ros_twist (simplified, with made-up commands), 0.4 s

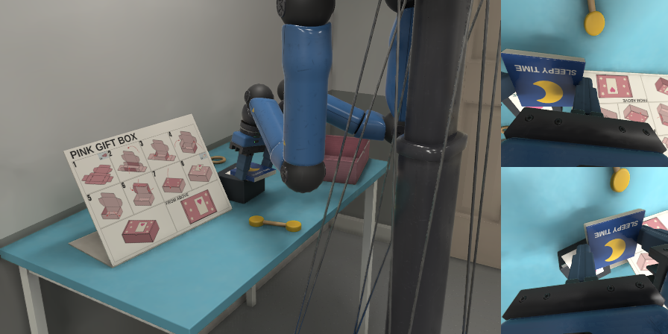R 376 -9 121, 16 28 -95, -1 96 28, 0. L 378 102 120, 16 18 -97, 2 98 18, 0. Base. Camera -627 1177 697, 63 -69 -35, -75 -66 -2

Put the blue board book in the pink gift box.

right_twist: {linear: {x: -0.005, y: 0.001, z: 0.001}, angular: {x: 0.00, y: 0.00, z: 0.00}}
right_gripper: {position: 0.000}
left_twist: {linear: {x: -0.004, y: 0.001, z: 0.000}, angular: {x: 0.00, y: 0.00, z: 0.00}}
left_gripper: {position: 0.000}
cmd_vel: {linear: {x: 0.000, y: 0.000}, angular: {z: 0.000}}
